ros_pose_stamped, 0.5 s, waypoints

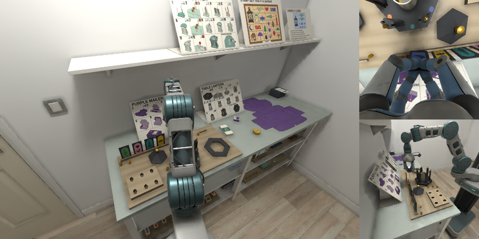R 586 -312 187, 1 0 -100, 91 41 0, 5, tips 0 -12 157, 11 0 157, 0 12 157, -11 0 157. Base. Camera 8 107 752, 63 -52 -58, -64 -77 0
pose: {position: {x: 0.5860, y: -0.3120, z: 0.1875}, orientation: {x: 0.544, y: 0.839, z: 0.001, w: 0.003}}
gripper: {position: 0.0046}
thumb: {thumb_x: 0.0000, thumb_y: -0.0116, thumb_z: 0.1568}
index: {index_x: 0.0112, index_y: 0.0000, index_z: 0.1574}
middle: {middle_x: 0.0000, middle_y: 0.0120, middle_z: 0.1572}
ring: {ring_x: -0.0115, ring_y: 0.0000, ring_z: 0.1574}
base: {forward: 0.0000, left: 0.0000, turn_left: 0.000}

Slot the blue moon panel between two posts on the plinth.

pose: {position: {x: 0.5345, y: -0.2991, z: 0.2505}, orientation: {x: 0.828, y: 0.561, z: 0.001, w: -0.002}}
gripper: {position: 0.0000}
thumb: {thumb_x: 0.0000, thumb_y: -0.0022, thumb_z: 0.1518}
index: {index_x: -0.0043, index_y: 0.0000, index_z: 0.1484}
middle: {middle_x: 0.0000, middle_y: -0.0022, middle_z: 0.1495}
ring: {ring_x: 0.0046, ring_y: 0.0000, ring_z: 0.1484}
base: {forward: 0.0001, left: 0.0000, turn_left: 0.000}
